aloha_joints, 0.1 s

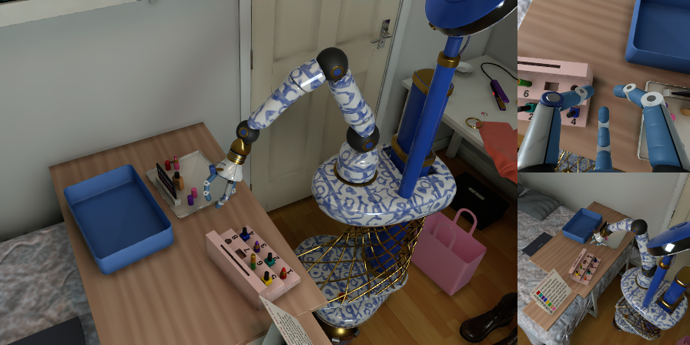R joints 2 21 0 114 51 21 46, 593 53 174, 50 27 -82, 4 -96 -29, 34, tips 0 -25 147, 22 13 147, -22 13 146. Torso joints 522. Base. Camera 796 1110 1326, -22 -69 -69, -95 30 2
[0.037, 0.362, 0.001, 1.998, 0.896, 0.374, 0.797, 0.24, 0.000, -0.025, 0.147, 0.022, 0.013, 0.147, -0.022, 0.013, 0.146, 0.522, 0.000, 0.000, 0.000]

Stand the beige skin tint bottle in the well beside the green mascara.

[0.147, 0.417, -0.011, 1.925, 0.907, 0.451, 0.703, 0.24, 0.000, -0.026, 0.147, 0.022, 0.013, 0.147, -0.022, 0.013, 0.146, 0.522, 0.000, 0.000, 0.000]
